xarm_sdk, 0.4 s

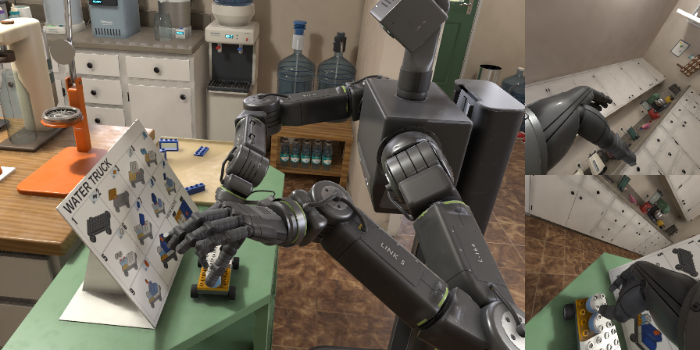R 443 222 100, 0 0 -100, 69 72 0, 16, tips 13 19 104, 13 59 105, 5 37 62, -9 34 55, -18 33 50. L 420 519 338, 66 56 -50, -38 -32 -87, 81, tips 13 10 103, 18 -89 104, 3 -90 105, -11 -90 102, -24 -88 86. Base. Camera 328 950 690, 3 -88 -47, -100 -6 4
right.set_servo_cartesian([443.0, 221.8, 99.5, 179.9, -0.1, 136.4])
right.set_gripper_position(168)
right.move_thumb(12.8, 19.3, 104.5)
right.move_index(12.5, 59.0, 105.4)
right.move_middle(5.2, 36.7, 62.3)
right.move_ring(-8.6, 34.0, 55.4)
right.move_little(-18.2, 32.7, 50.1)
left.set_servo_cartesian([419.6, 518.7, 337.8, -120.0, -0.2, -49.8])
left.set_gripper_position(850)
left.move_thumb(12.7, 10.3, 103.3)
left.move_index(17.7, -89.0, 104.3)
left.move_middle(3.3, -89.5, 105.2)
left.move_ring(-10.5, -90.1, 102.1)
left.move_little(-23.7, -87.9, 85.7)
base.move(0.0, 0.0, 0.0)

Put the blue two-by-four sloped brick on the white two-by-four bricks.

right.set_servo_cartesian([443.7, 222.2, 110.0, 179.9, -0.1, 136.4])
right.set_gripper_position(167)
right.move_thumb(13.2, 19.7, 104.1)
right.move_index(12.6, 59.2, 105.0)
right.move_middle(5.4, 36.5, 61.9)
right.move_ring(-8.8, 34.4, 55.6)
right.move_little(-17.7, 32.4, 50.5)
left.set_servo_cartesian([419.9, 518.7, 337.4, -120.0, -0.1, -49.8])
left.move_thumb(12.6, 10.3, 103.3)
left.move_index(17.8, -89.0, 104.3)
left.move_middle(3.3, -89.5, 105.3)
left.move_ring(-10.6, -90.1, 102.1)
base.move(0.1, 0.2, 0.0)
